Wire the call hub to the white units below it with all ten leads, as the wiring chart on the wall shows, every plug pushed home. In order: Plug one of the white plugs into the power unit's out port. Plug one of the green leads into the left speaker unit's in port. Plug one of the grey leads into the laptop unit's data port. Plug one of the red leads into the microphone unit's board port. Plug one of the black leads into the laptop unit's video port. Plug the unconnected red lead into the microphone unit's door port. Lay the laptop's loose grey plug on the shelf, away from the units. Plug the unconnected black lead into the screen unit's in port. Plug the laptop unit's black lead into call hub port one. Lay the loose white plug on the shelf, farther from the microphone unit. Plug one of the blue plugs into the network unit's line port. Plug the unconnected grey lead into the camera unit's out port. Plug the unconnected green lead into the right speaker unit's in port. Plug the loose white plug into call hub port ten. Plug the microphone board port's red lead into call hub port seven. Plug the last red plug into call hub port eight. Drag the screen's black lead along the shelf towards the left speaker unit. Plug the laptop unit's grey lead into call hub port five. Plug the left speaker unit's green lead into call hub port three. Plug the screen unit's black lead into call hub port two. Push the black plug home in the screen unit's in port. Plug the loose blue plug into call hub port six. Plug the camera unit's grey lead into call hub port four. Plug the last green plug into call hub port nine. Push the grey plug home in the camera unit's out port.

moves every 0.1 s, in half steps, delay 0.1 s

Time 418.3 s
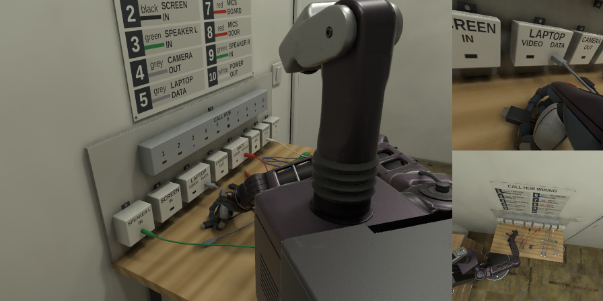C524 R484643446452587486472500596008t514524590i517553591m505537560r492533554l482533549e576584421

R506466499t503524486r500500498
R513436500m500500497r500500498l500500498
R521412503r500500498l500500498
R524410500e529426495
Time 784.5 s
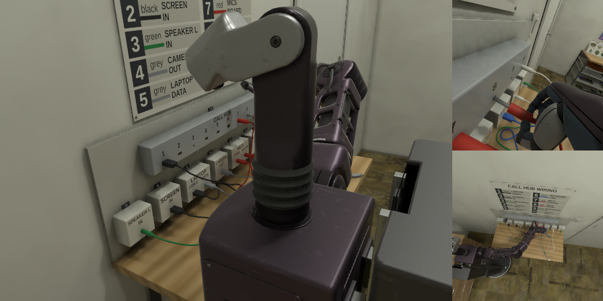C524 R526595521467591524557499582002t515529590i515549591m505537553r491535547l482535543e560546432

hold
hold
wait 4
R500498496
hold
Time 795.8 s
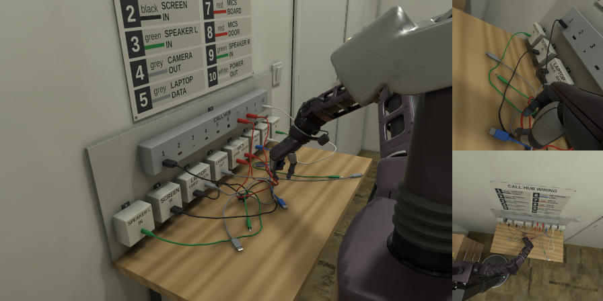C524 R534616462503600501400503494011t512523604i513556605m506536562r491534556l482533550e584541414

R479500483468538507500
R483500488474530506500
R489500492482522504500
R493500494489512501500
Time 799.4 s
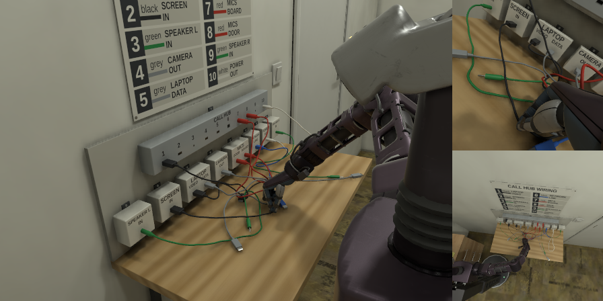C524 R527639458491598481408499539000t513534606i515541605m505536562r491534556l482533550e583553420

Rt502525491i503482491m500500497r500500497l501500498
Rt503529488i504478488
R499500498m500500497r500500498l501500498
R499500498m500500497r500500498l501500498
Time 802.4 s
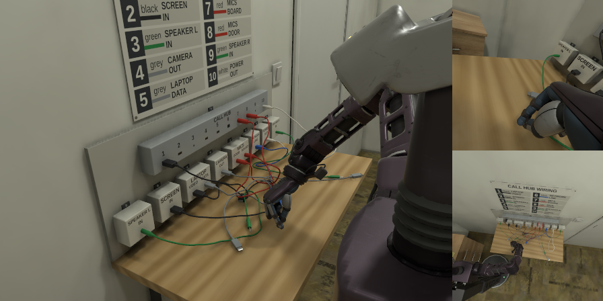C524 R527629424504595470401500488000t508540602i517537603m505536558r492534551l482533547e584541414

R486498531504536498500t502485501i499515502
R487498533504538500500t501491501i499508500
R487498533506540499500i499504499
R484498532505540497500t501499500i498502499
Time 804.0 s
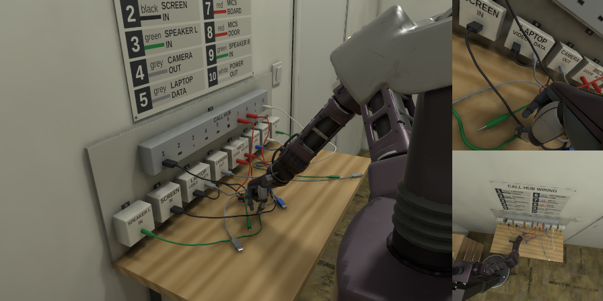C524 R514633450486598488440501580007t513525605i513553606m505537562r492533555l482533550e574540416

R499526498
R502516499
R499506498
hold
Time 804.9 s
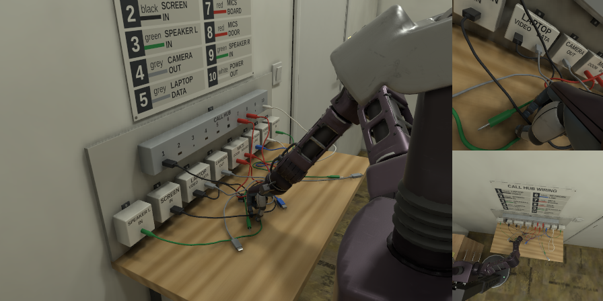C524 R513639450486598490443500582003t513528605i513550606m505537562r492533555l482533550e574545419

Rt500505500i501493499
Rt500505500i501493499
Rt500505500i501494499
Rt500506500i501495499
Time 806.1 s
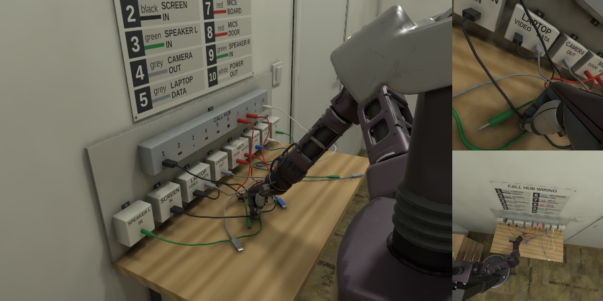C524 R513639450486598490443500582000t511536605i515542605m505537559r492534552l482533547e574545419

R503482492500496500500m500500497r500500498l501501498
R505472487501490502500r500500498
R507470477499482503500t505523490m500500498r500500498l500500498
R510476469499476503500m500500498l500500498
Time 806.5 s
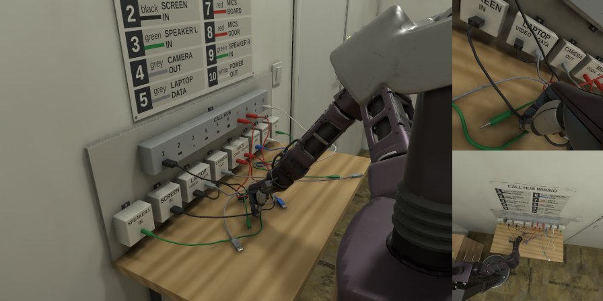C524 R514636448485598489439500579000t510536605i515541605m505537555r492534550l483534545e575543418

R511482464496472502500r499501498
R511486462496472502500m500501498l500501499
R511486464495470503500
R511488462495470504500r500501499
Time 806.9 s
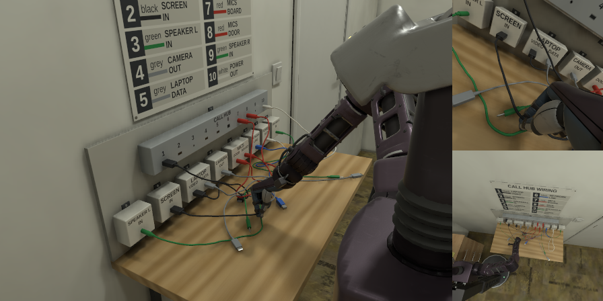C524 R516632441486598485425500566000t510536605i515541605m505537553r491534548l482534543e580540415

R511490464495472504500
R510492469496476502500r500501500
Rr500501500
R503498492
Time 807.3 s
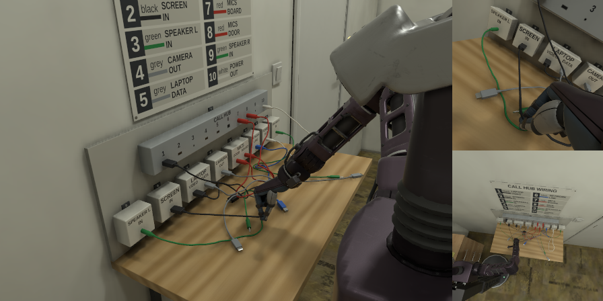C524 R518630435487597480414500552000t510536605i515542605m505538553r492535547l482535543e584539413

hold
hold
hold
hold
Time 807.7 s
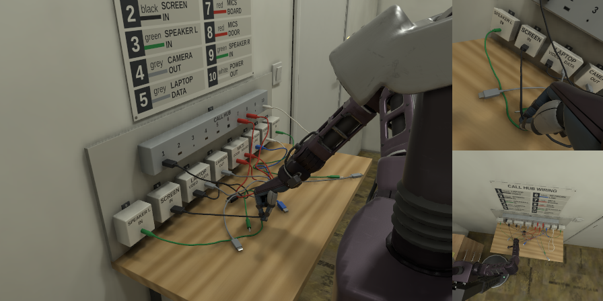C524 R518630435488597479414500551000t510537605i515542605m505538553r492536547l482535543e584539413

R493498486500494500500
R486496471500490500500
R482496462498488501500
R482496458498488501500
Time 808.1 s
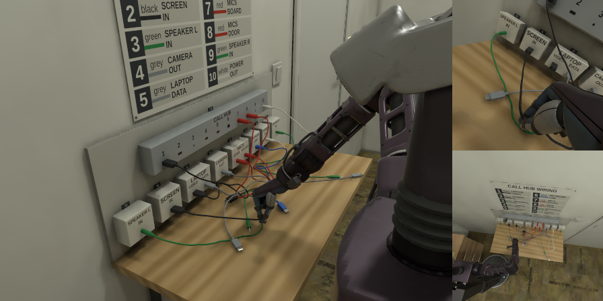C524 R517630432488597479412500548000t510536605i515541605m505538553r492536547l482535543e584538413

R486496456498488501500
R487496455499488503500
R488496457499488503500
R487498458498488501500
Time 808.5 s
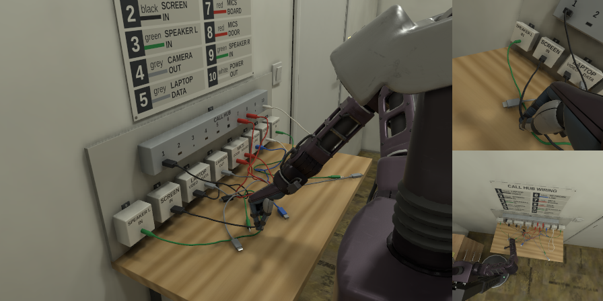C524 R514629423489597477408499540000t510536605i515541605m505538553r492536547l482535543e583538413

R484498457497488499500
R482498458498490501500
R482498458498490501500
R480498458498488501500
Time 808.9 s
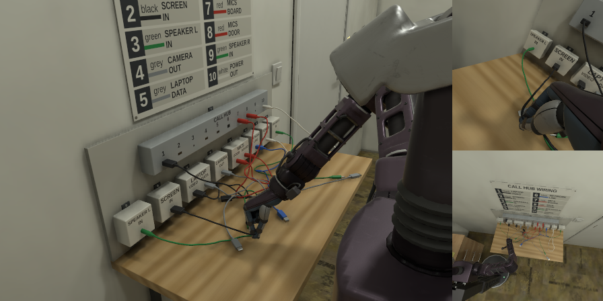C524 R511629416491596475406500533000t510536605i515541605m505538553r492536547l482535543e581538413

R478498459498488501500
R477500460498488501500
R475500461498488501500
R474498464498488501500
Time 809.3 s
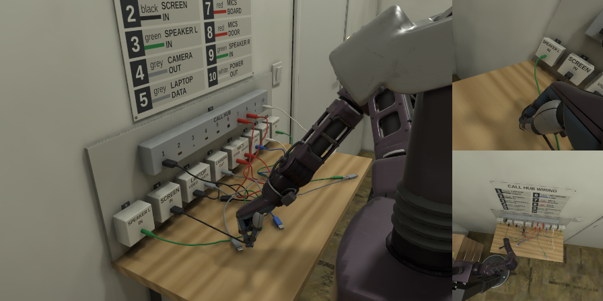C524 R506629407493596473403500525000t510537605i514542605m505538553r492536547l482535543e577538415

R473498462498488501500
R473500462498490501500
R474500464498490501500
R475498466498490501500
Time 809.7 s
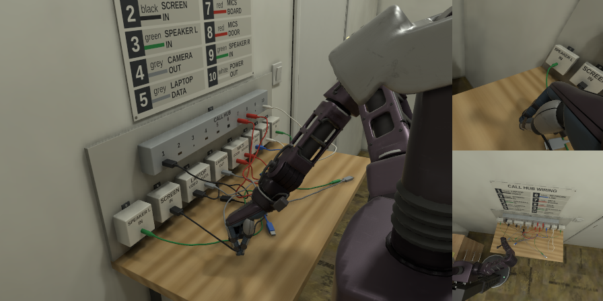C524 R500629400495596472402500518000t510537605i514542605m505538553r492536547l482535543e571538416

R484498476498492501500
hold
hold
hold
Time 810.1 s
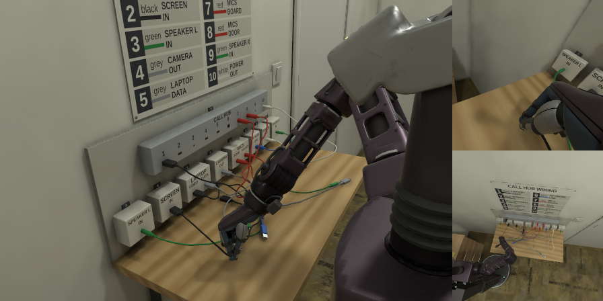C524 R497629398496596471401500514000t510537604i514542605m505538553r492536547l482535543e567539417

hold
R495508498504500500500
R488520503506498499500
R488528508506498499500
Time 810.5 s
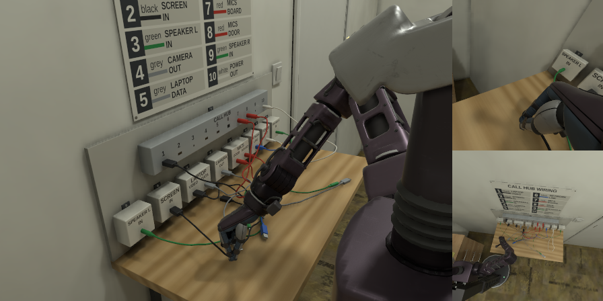C524 R497630398496596472401500514000t510537605i514542605m505538553r492536547l482535543e566539417

R491532509506500499500e484524512
R497534508e488528512
R498532505504500500500
R500520504
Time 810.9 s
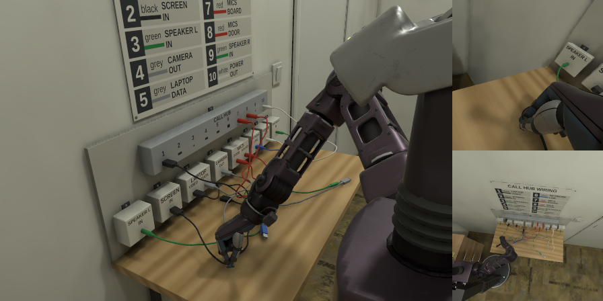C524 R495637400497597475401500513000t510537605i514542605m505538553r492536547l482535543e562544420

hold
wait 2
Rt505519492i503481491m500500501
Rt504506497i501494497m500499504r500499502l500500501
Rt503492500i499508500m500499507r500498506l500499504
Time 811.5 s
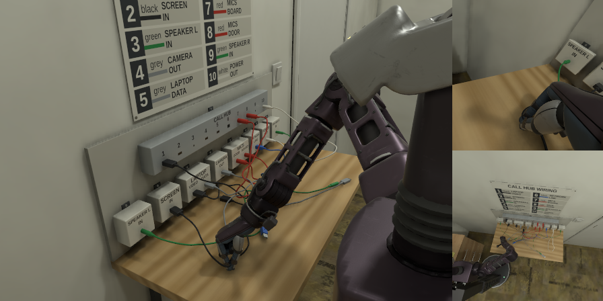C524 R495638400497597476401500513000t510537605i515542605m505538553r492536547l482535543e562546421

Rt503487500i498514500m500501506r500498507l501498506
Rt502487500i498515500m500500505
Rt500492500i498512500r500501503l500499503
Rt500497500i499504500m500499502r500500501
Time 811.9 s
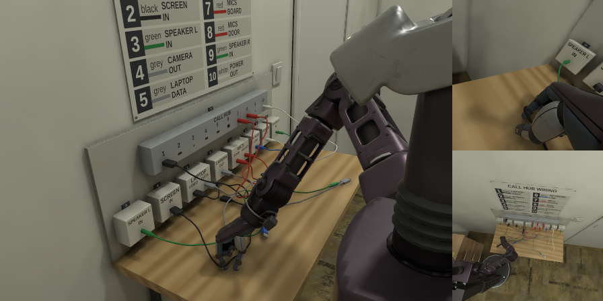C524 R495638400497597476401500513007t513526605i513553605m505537560r492533554l483533548e562546421

Ri500499500r500500501l500500501
Ri500498501
Rt500501500
Ri500499500
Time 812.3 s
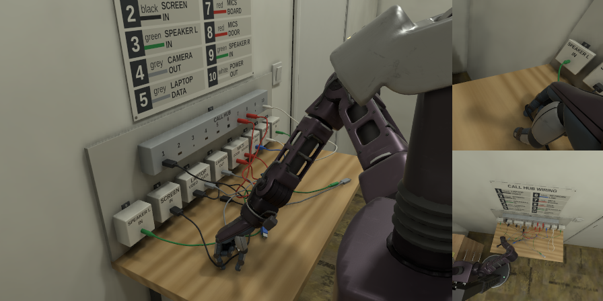C524 R495638400497597476401500513011t513523605i513556605m505536562r492534556l482533550e562546421

hold
R497490499
R496476500
R496460502
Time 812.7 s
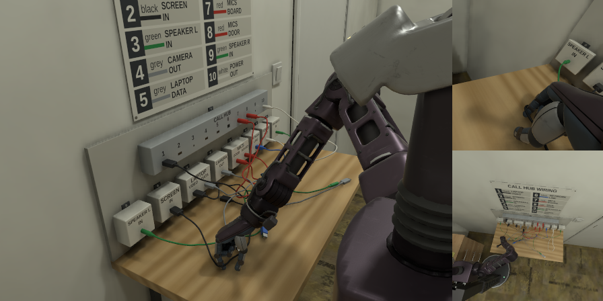C524 R495638400497597476401500513010t513524604i513555605m505536562r492534556l482533550e562546420

R501450506
R511448510500498500500
R525454515497494499500
R535460519496492500500
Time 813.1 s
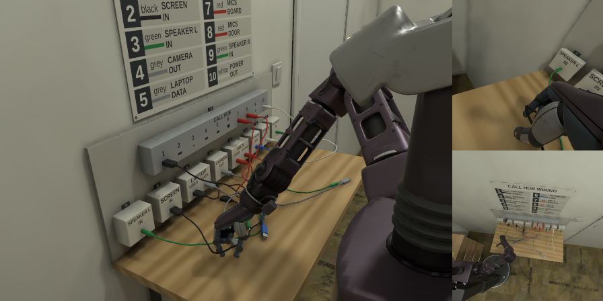C524 R496629402496597476401500513010t513524604i513555605m505536562r492534556l482533550e564537416

R542464522496492500500
R540468519497492499500
R535472517499492498500
R523480511
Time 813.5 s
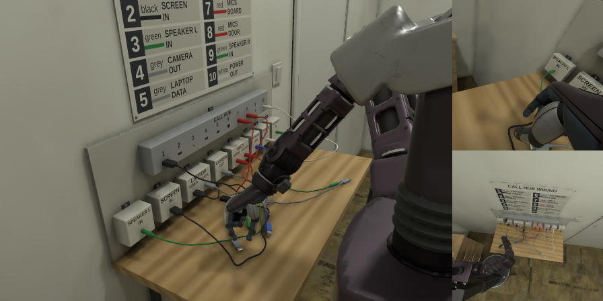C524 R503622406497596473400499508010t513524604i513555605m505536562r492534556l482533550e573531412

R512490506
hold
R499500498
hold
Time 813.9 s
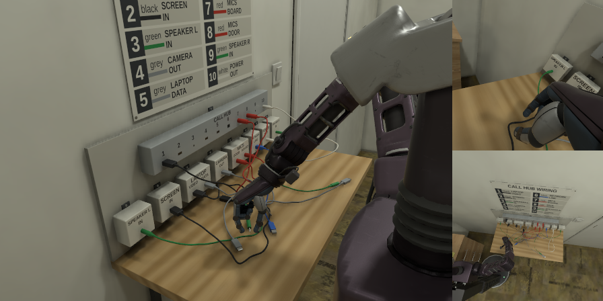C524 R507619408498596473400500505010t513524604i513555605m505536562r492534556l482533550e575529409

hold
R499500498498500501500
Rt500499500i500502500
R499500498500500500500t499492502i499510502
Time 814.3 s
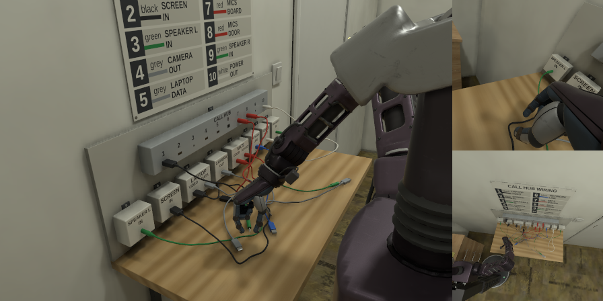C524 R507619408499596473400500505010t513524604i513555605m505536562r492534556l482533550e575530410

Rt499480502i499522502
Rt500472499i500528498
Rt501475497i501522496
hold
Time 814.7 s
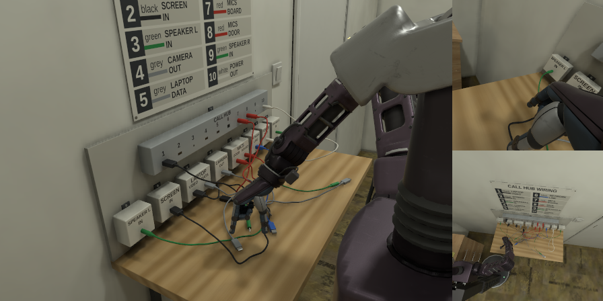C524 R507619408498596473400500505046t512500606i512581606m505536562r492534556l482533550e575530410

hold
hold
hold
R509482496498496501500t500507501i500493498
R518468496497492499500t500511496i500488491
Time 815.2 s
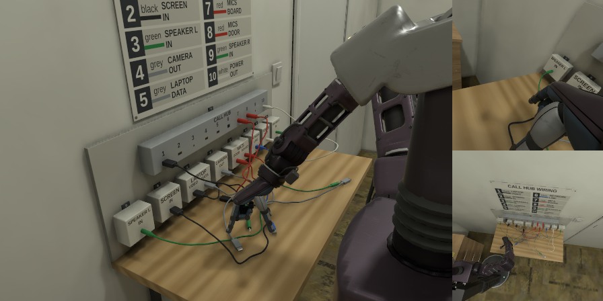C524 R507619408499596472400500505058t513490603i513585605m505536562r492534556l482533550e575530410

R519464507493480499500t500513492i500488489
R513470523488470499500t500512487i500491488
R513472536486466498500t500512490i500490494
R517470536485466496500t500511494i501490497
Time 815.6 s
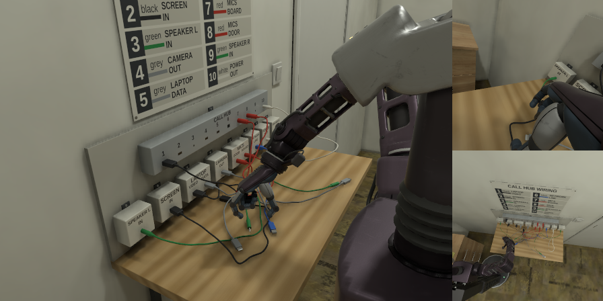C524 R511612410503594467401500490033t513507594i513568593m505536562r492534556l482533550e577528408

R518472529488472497500t501511498i501495500
R516478519492478497500t501505499i501495500
R509488509
Ri500497500
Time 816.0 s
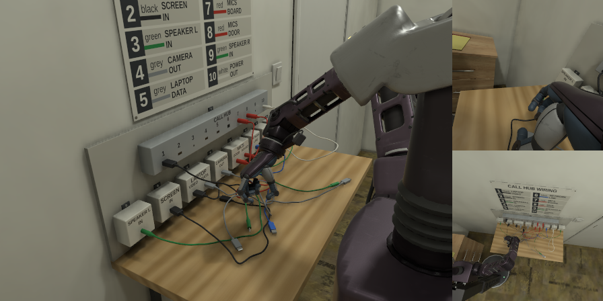C524 R515607416511592462404500472018t514518590i514560592m505536562r492534556l482533550e575530410

Rt500501500
Rt500502500
Rt499500500i500498499
Rt500502500i500499500 B504500500
Rt500504499i501496499m500500499r500500499l500500499 B517501500
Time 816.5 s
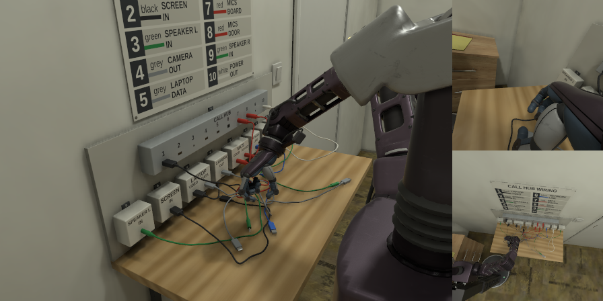C524 R515607416512592461404500471015t514519590i514558592m505536562r492534556l482533550e575530410

Rt501508498i501493497m500500497r500500497l500500498 B533503500
Rt500500501i500501500m500500501r499500500l500500501 B546504500
Rt500498501i499504501r500500501l500500501 B550504500
Rm500500502 B546503500
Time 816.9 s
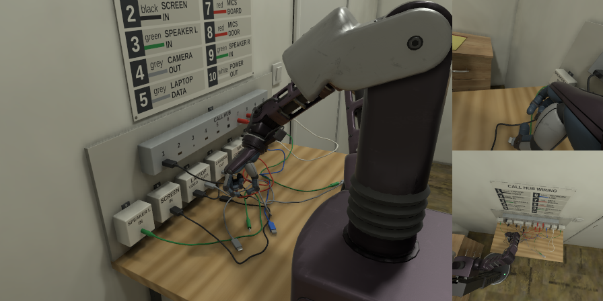C524 R505606421512592462404500472008t514524589i515553590m505536561r492534554l482533549e564530415

B532503500
B516501500
hold
hold
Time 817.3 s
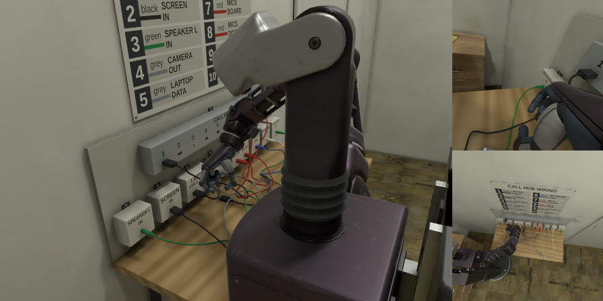C524 R491607429512591461404501472013t514522590i514557591m505536563r492534555l482533550e552530422

hold
hold
hold
hold
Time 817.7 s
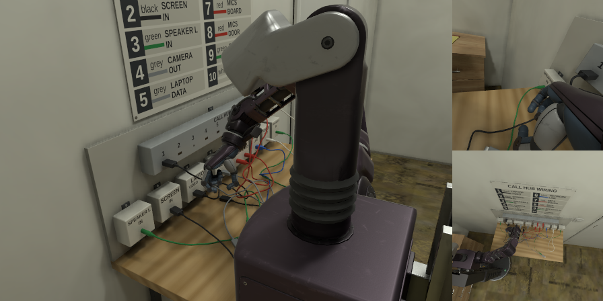C524 R493607428512592461404500472013t514522590i514557591m505536563r492534555l482533550e553530422

hold
hold
R504494503497496499500
R513486509495490498500
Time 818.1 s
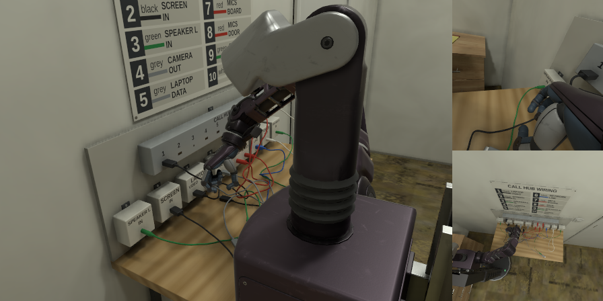C524 R493607428512591461404500471013t514522590i514557591m505536563r492534555l482533550e552530422

R522478514492484497500
R521478512492484497500e490502502
R512486507495488498500e490500502
Re494500501
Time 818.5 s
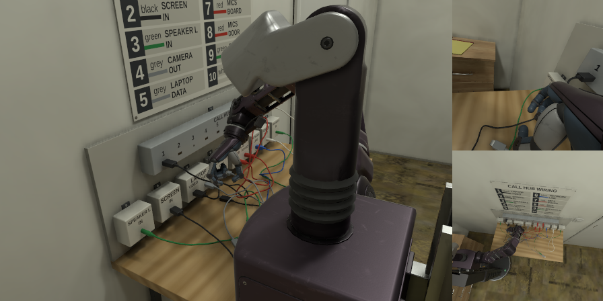C524 R497603431517589458407500462013t514522590i514557591m505536563r492534555l482533550e552530423

hold
hold
hold
R501520497
R501542497
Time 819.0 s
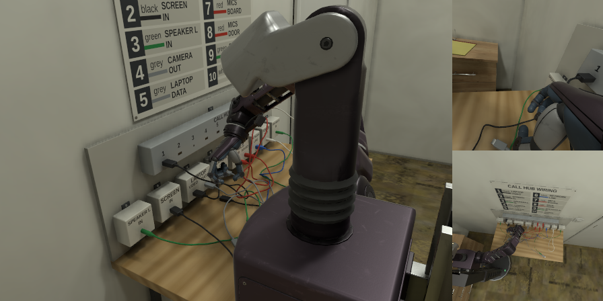C524 R497602431518589458408500461013t514522590i514557591m505536563r492534555l482533550e551530423

R499568498
R499582498
R499590498
R501588497501502502500
